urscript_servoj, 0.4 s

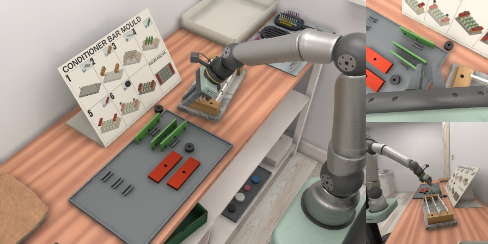R joints 26 8 21 116 42 34 -73, 556 39 130, 50 37 -78, 60 -80 0, 16. Torso joints 366. Camera -25 836 1062, 41 -55 -72, -80 -60 0
servoj([0.4526, 0.1331, 0.3726, 2.0211, 0.7243, 0.5995, -1.2704])
rq_move(217)
set_torso([0.366])

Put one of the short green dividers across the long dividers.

servoj([0.4447, 0.2698, 0.4383, 1.8923, 0.6899, 0.8235, -1.5724])
